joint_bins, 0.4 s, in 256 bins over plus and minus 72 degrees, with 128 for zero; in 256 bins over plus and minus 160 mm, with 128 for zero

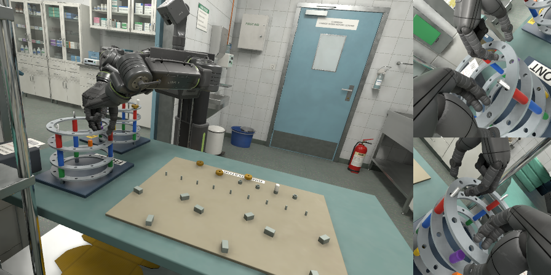R joints 90 -17 -90 51 60 -62 46, 583 225 170, 7 -2 -100, 88 48 5, 29, tips 13 19 105, 20 60 105, 5 60 105, -8 34 55, -18 33 50. L joints 89 48 -87 51 124 -75 -73, 623 338 171, 6 -3 -100, -33 94 -5, 29, tips 12 -18 104, 20 -59 105, 5 -60 105, -8 -34 55, -18 -33 50. Torso joints 742. Base. Camera 925 946 400, -74 -58 -33, -65 75 13

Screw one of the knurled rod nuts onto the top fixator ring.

134 146 134 148 137 123 120 94 128 128 128 128 128 128 128 129 128 128 128 128 128 128 128 134 144 129 152 125 127 141 123 128 130 128 128 126 128 128 126 128 128 129 129 128 128 128 129 128 128 128
